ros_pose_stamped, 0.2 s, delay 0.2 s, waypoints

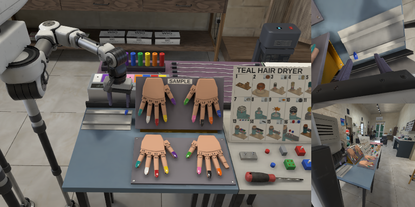R 501 183 924, -2 -1 -100, -100 4 1, 64. Base. Camera 722 -694 1665, -6 77 -64, 100 9 2
pose: {position: {x: 0.5009, y: 0.1833, z: 0.9236}, orientation: {x: 0.692, y: -0.721, z: -0.001, w: 0.009}}
gripper: {position: 0.0644}
base: {forward: 0.0000, left: 0.0000, turn_left: 0.000}

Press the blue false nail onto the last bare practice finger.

pose: {position: {x: 0.5002, y: 0.1835, z: 0.9035}, orientation: {x: 0.693, y: -0.721, z: -0.002, w: 0.007}}
base: {forward: 0.0006, left: 0.0002, turn_left: 0.000}
